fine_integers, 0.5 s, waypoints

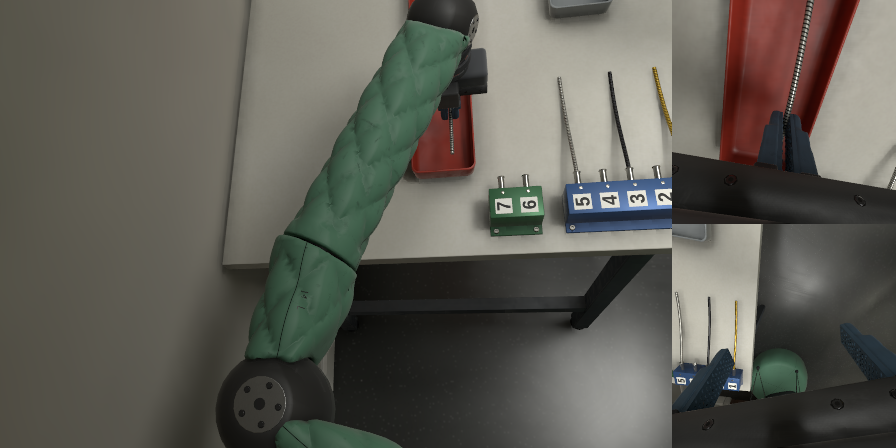R 851 -252 1079, 0 0 -100, 0 -100 0, 110. L 913 193 878, 1 -1 -100, -37 -93 0, 5. Camera 443 361 1672, 42 8 -91, -33 -92 -23
85102,-25196,107877,31403,-11,-20,11000,91291,19307,87809,30831,-5846,139,521

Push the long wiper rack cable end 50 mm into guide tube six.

85083,-25256,107858,31404,-9,-10,11000,87091,12558,88356,30924,-5844,-33,0
